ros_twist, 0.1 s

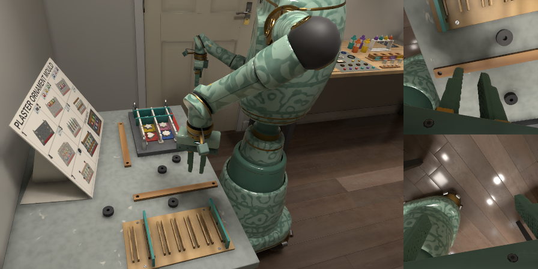R 355 -384 -9, 0 0 -100, 0 -100 0, 110. L 251 468 116, -1 0 -100, 100 1 -1, 21. Base. Camera 201 1098 679, 6 -82 -58, -99 -13 8

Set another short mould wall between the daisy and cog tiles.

right_twist: {linear: {x: 0.000, y: 0.000, z: 0.000}, angular: {x: 0.00, y: 0.00, z: 0.00}}
right_gripper: {position: 0.110}
left_twist: {linear: {x: -0.149, y: 0.213, z: 0.001}, angular: {x: 0.00, y: 0.01, z: 0.79}}
left_gripper: {position: 0.021}
cmd_vel: {linear: {x: 0.000, y: 0.000}, angular: {z: 0.00}}
